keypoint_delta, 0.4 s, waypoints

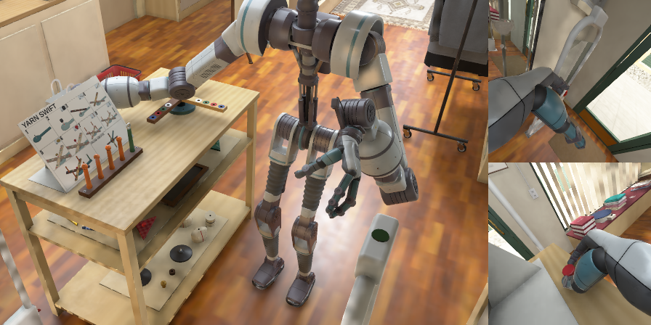R -777 1155 1640, 15 56 -82, -98 -3 -20, 15, tips 21 33 153, 23 83 154, 9 54 88. L 195 799 933, -75 57 -35, -48 -10 87, 119, tips 21 14 152, 30 -130 154, 6 -130 154. Base. Camera 1182, 1 61 80, 100 -1 0

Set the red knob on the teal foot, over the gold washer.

R503458509485500497514501503t501512497i502487497m500500495 L500500500t500500500i500500500m500500500 B500500500
